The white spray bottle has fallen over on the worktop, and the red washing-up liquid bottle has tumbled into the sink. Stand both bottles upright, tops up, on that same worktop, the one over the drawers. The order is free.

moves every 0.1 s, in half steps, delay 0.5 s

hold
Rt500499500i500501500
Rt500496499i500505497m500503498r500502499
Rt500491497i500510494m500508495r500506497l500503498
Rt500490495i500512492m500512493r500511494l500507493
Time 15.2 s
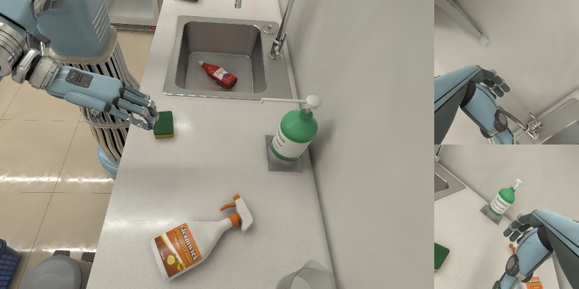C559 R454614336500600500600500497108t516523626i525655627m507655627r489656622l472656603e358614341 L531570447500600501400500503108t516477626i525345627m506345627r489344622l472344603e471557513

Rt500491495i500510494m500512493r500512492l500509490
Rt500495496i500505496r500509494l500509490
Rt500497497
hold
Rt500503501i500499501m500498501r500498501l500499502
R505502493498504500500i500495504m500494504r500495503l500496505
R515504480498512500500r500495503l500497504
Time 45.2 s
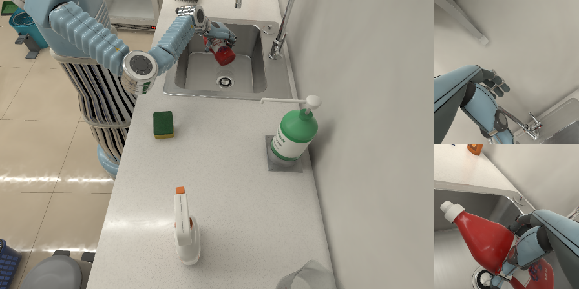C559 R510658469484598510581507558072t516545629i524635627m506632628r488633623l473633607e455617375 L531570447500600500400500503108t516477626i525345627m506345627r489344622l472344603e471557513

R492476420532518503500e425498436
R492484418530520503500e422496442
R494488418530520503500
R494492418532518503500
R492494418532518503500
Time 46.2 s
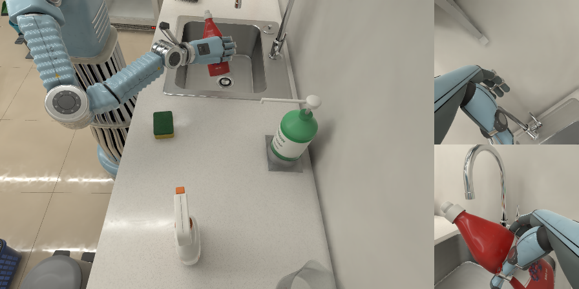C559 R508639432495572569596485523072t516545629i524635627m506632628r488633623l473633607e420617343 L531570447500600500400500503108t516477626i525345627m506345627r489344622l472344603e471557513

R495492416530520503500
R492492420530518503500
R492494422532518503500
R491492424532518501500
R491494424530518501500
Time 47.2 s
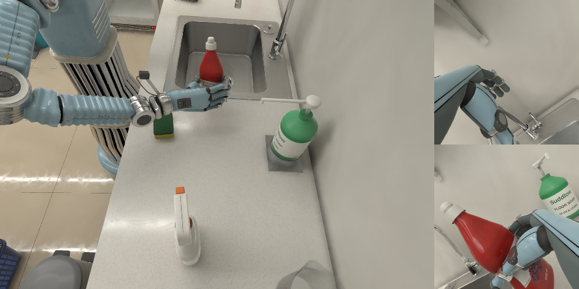C559 R505634388524521595597488478072t515545629i524635627m506632628r488633623l473633607e400594330 L531570447500600501400500503108t516477626i525345627m506345627r489344622l472344603e471557513

R497528439
R498544461
R498550484
R498548498500502500500
R500536502
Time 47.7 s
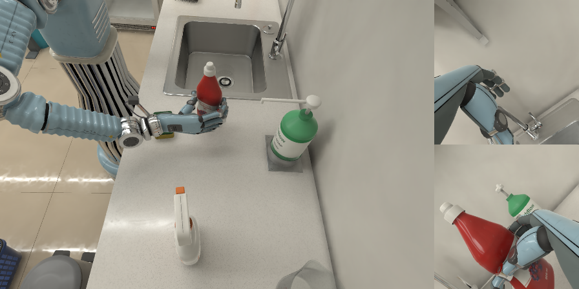C559 R503633366536500593593497464074t515543628i525635627m506632628r488633623l473633606e395591329 L531570447500600501400500503108t516477626i525345627m506345627r489344622l472344603e471557513

R500526502
R500518502
hold
R498508500
hold
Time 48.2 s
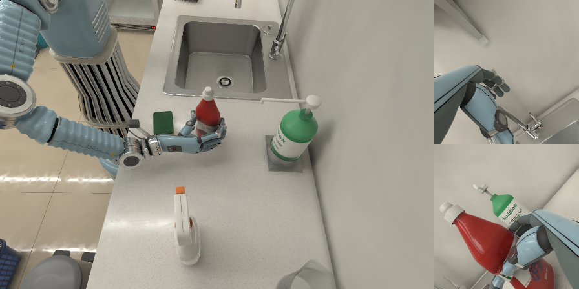C559 R503646359537499593593497463074t515543628i525635627m506632628r488633623l473633606e397600331 L531570447500600501400500503108t516477626i525345627m506345627r489344622l472344603e471557513

R496508499
Rt499514501i500486501m500494500r500497500
Rt500505501i500495501m500498500r500499500l500499500
Rt500499500i500501500m500501500r500501500l500501500
R496508499t500496499i500503500m500503500r500503500l500504500
Rt499495499i500505500m500505500r500505500
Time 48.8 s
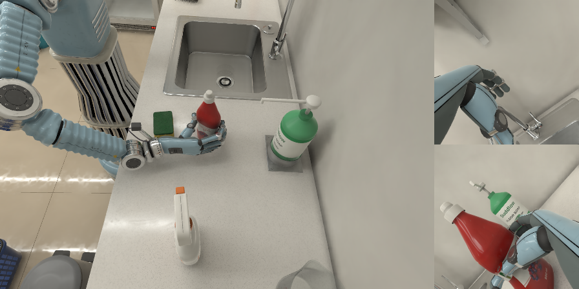C559 R503648359537499593593496463074t516544628i525636627m506632628r488633623l473633606e398603332 L531570447500600501400500503108t516477626i525345627m506345627r489344622l472344603e471557513

Rt499489500i500514499m500517499r500513499l500517500
Rt499488499i500511499m500514499r500513499l499516499
Rt500492498i500505499r500510500
Rr500504500l500500501
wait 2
Ri500500501
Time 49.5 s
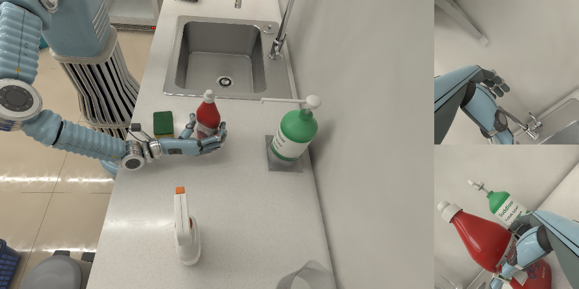C559 R503649359537499593593497463090t516537628i525644628m506641628r488641623l473644607e398604332 L531570447500600501400500503108t516477626i525345627m506345627r489344622l472344603e471557513

R498498498t500499500l500499501
R495494483
R489490466l500500501
R482478449l500501499
R478466434
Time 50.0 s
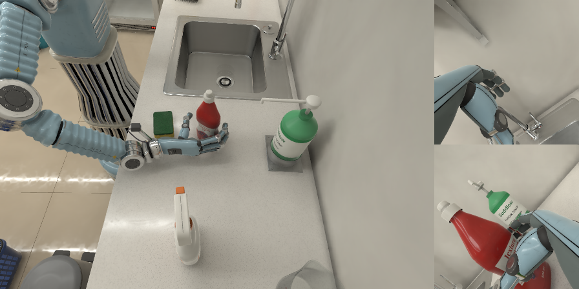C559 R503649359537499593593497463103t516530626i525649627m506649627r488650622l473652606e398604332 L531570447500600501400500503108t516477626i525345627m506345627r489344622l472344603e471557513

R474452431
R476444434
R478440444
R483444453
R485452463
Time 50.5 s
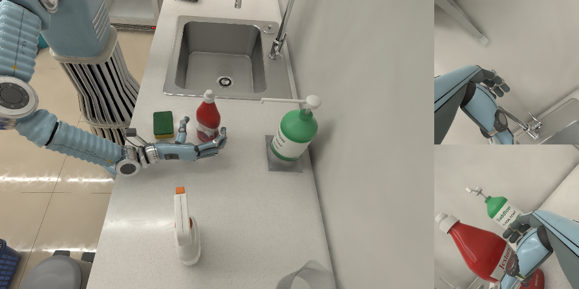C559 R501647351537499593593497463105t516529626i525649628m506649627r488650622l473651607e397600331 L531570447500600501400500503108t516477626i525345627m506345627r489344622l472344603e471557513

R490462472
R494478485
hold
R500498500
hold
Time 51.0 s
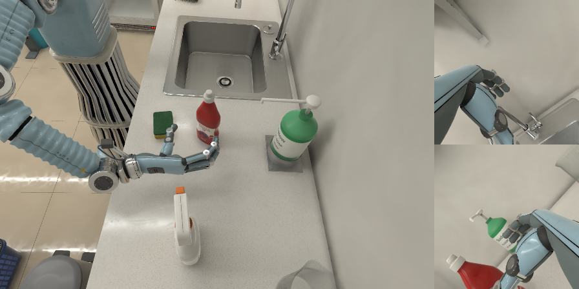C559 R494632334537500593593497463105t516529626i525649628m506650627r488650622l474649609e394586329 L531570447500600501400500503108t516477626i525345627m506345627r489344622l472344603e471557513

hold
hold
hold
hold
hold
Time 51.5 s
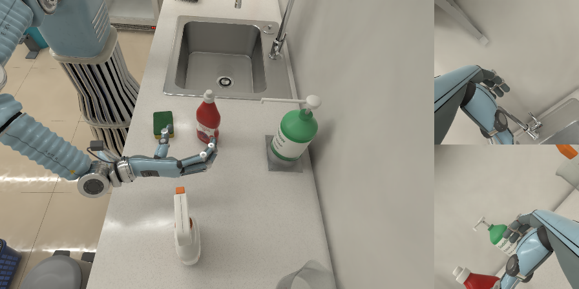C559 R493627330537499593593497463104t516529626i525649628m506650627r488650622l474649609e393582329 L531570447500600501400500503108t516477626i525345627m506345627r489344622l472344603e471557513

hold
hold
hold
hold
hold
